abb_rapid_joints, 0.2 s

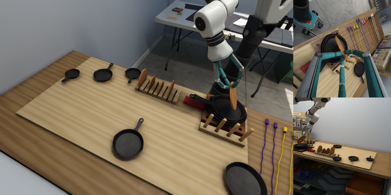R joints 55 111 -84 138 103 -32 18, 338 -364 188, 35 48 -81, 94 -18 29, 1, tips 0 -4 198, 10 6 199, -4 2 198. Torso joints 485. Base. Camera 715 -824 596, -66 18 -73, 20 98 6
MoveAbsJ [55.2,111.1,-84.5,138.1,103.2,-31.7,18.2], vmax, fine, tool0;
g_MoveTo 1.0;
Set_thumb [0.0,-4.0,197.8];
Set_index [9.8,6.1,198.6];
Set_middle [-4.4,2.5,198.3];
Set_torso [485.3];
Set_base [0.0,0.0,0.0];

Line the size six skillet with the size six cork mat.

MoveAbsJ [55.3,107.4,-88.7,135.6,106.5,-25.4,12.8], vmax, fine, tool0;
g_MoveTo 11.6;
Set_thumb [0.0,8.7,192.2];
Set_index [-9.2,-5.7,189.9];
Set_middle [14.3,-7.9,189.2];
